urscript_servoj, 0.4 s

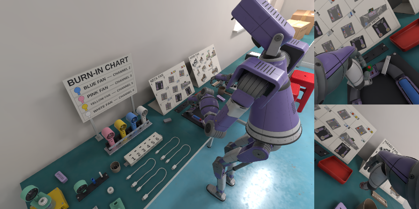R joints 26 71 -56 129 -22 -54 87, 400 -257 113, 38 -7 -92, 92 7 38, 42, tips 15 18 125, 24 75 125, 6 75 125, -10 40 67. L joints 28 15 -46 107 -9 -79 49, 413 25 38, 0 0 -100, -100 0 0, 7, tips 18 -32 106, 18 -63 108, 6 -44 68, -10 -41 60. Torso joints 497. Base. Camera -98 878 899, 56 -51 -65, -70 -71 -5
servoj([0.4564, 1.2419, -0.9794, 2.2484, -0.3755, -0.9453, 1.5160]) # right
rq_move(144) # right
set_thumb([0.015, 0.018, 0.125]) # right
set_index([0.024, 0.075, 0.125]) # right
set_middle([0.006, 0.075, 0.125]) # right
set_ring([-0.010, 0.040, 0.067]) # right
servoj([0.4838, 0.2618, -0.8055, 1.8745, -0.1589, -1.3762, 0.8551]) # left
rq_move(237) # left
set_thumb([0.018, -0.032, 0.106]) # left
set_index([0.018, -0.063, 0.108]) # left
set_middle([0.006, -0.044, 0.068]) # left
set_ring([-0.010, -0.041, 0.060]) # left
set_torso([0.497])
set_base([0.000, 0.000, 0.0000])

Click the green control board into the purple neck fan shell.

rq_move(143) # right
servoj([0.4689, 0.2648, -0.8102, 1.8171, -0.1648, -1.3048, 0.8615]) # left
rq_move(255) # left
set_thumb([0.018, -0.035, 0.105]) # left
set_index([0.019, -0.059, 0.106]) # left
set_middle([0.006, -0.044, 0.069]) # left
set_base([0.000, 0.000, 0.0001])
